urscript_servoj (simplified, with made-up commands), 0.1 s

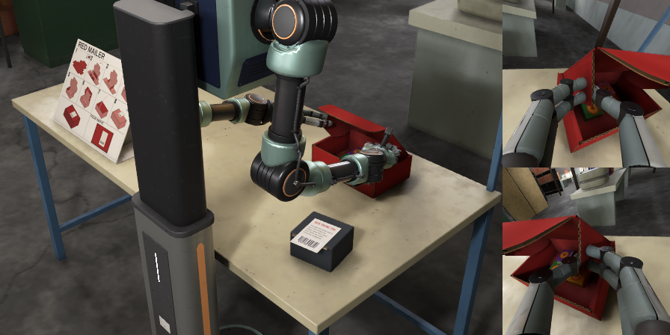R joints -14 -2 90 76 -27 17, 514 -118 142, 83 45 -32, 40 -89 -22, 0, tips 0 -9 146, 12 8 146, -12 8 145. L joints -15 -5 90 74 -27 17, 513 103 141, 84 -44 -31, -39 -89 22, 0, tips 0 10 146, 12 -7 146, -12 -7 147. Torso joints 872. Base. Camera -762 -1068 1048, 55 65 -52, 76 -65 -3
right: servoj([-0.2483, -0.0403, 1.5658, 1.3224, -0.4799, 0.2934])
right: rq_move(255)
right: set_thumb([0.000, -0.009, 0.146])
right: set_index([0.012, 0.008, 0.146])
right: set_middle([-0.012, 0.008, 0.145])
left: servoj([-0.2533, -0.0883, 1.5646, 1.2865, -0.4686, 0.2890])
left: rq_move(255)
left: set_thumb([0.000, 0.010, 0.146])
left: set_index([0.012, -0.007, 0.146])
left: set_middle([-0.012, -0.007, 0.147])
set_torso([0.872])
set_base([0.000, 0.000, 0.0000])

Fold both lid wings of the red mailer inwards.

right: servoj([-0.2375, -0.0315, 1.4359, 1.7525, -0.4902, -0.1955])
right: set_thumb([0.000, 0.011, 0.135])
right: set_index([0.012, -0.006, 0.140])
right: set_middle([-0.012, -0.006, 0.140])
left: servoj([-0.2411, -0.0735, 1.4334, 1.7359, -0.4756, -0.2237])
left: set_thumb([0.000, -0.011, 0.134])
left: set_index([0.012, 0.004, 0.141])
left: set_middle([-0.012, 0.010, 0.139])
set_base([0.000, 0.000, -0.0001])
